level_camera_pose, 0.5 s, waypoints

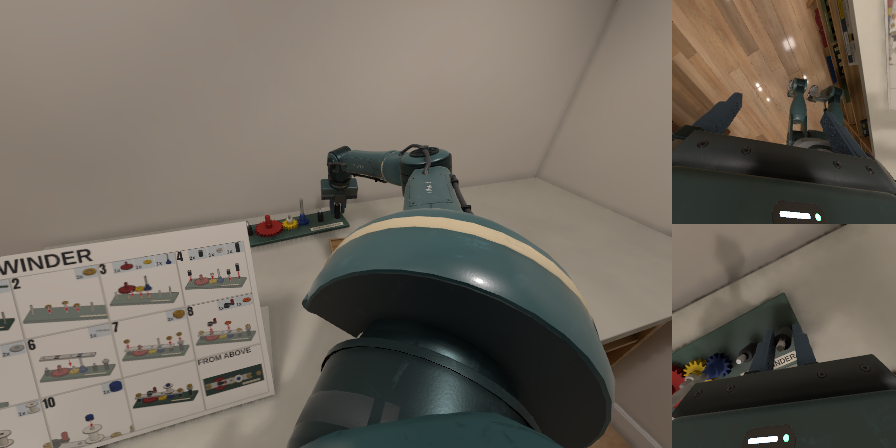R 5 447 746, -4 95 31, 99 1 10, 25. L -374 155 -242, 0 100 0, 41 0 91, 110. Base. Head -66 34. Camera 493, 0 56 83, 100 0 0
R501612436496595531599501510025 L407539190500600500541500591110 B500500500 E500500

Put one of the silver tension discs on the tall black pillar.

R501606436496595531599501510027
